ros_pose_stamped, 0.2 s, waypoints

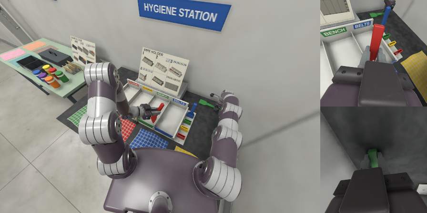R 639 -405 13, 18 -9 -98, -89 40 -20, 24. L 406 91 193, 48 -71 -51, -82 -57 1, 23. Base. Camera 15 11 810, 57 9 -82, 16 -99 0
right_pose: {position: {x: 0.6390, y: -0.4048, z: 0.0130}, orientation: {x: -0.541, y: 0.835, z: -0.087, w: 0.053}}
right_gripper: {position: 0.0242}
left_pose: {position: {x: 0.4058, y: 0.0906, z: 0.1933}, orientation: {x: 0.769, y: -0.402, z: 0.437, w: 0.235}}
left_gripper: {position: 0.0229}
base: {forward: 0.0000, left: 0.0000, turn_left: 0.000}

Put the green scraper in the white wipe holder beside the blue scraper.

right_pose: {position: {x: 0.6363, y: -0.4041, z: 0.0224}, orientation: {x: -0.534, y: 0.839, z: -0.088, w: 0.053}}
right_gripper: {position: 0.0147}
left_pose: {position: {x: 0.4059, y: 0.0902, z: 0.1931}, orientation: {x: 0.769, y: -0.402, z: 0.438, w: 0.236}}
left_gripper: {position: 0.0131}
base: {forward: 0.0000, left: -0.0005, turn_left: 0.001}
